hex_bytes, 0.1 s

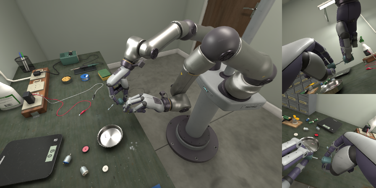R -98 419 409, 11 94 -31, -92 -1 -38, 0, tips 18 33 137, 24 68 138, 5 31 79, -11 28 71. L -58 423 356, -88 45 -16, 41 89 21, 15, tips 17 -36 137, 24 -68 138, 5 -68 137, -11 -28 70. Camera 524, 0 68 73, 100 0 0

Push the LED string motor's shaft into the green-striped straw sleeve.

8008067FE800800800FFF800800800800800800800800800800800800800800800800800800FFC800800800800800800800800800800800800
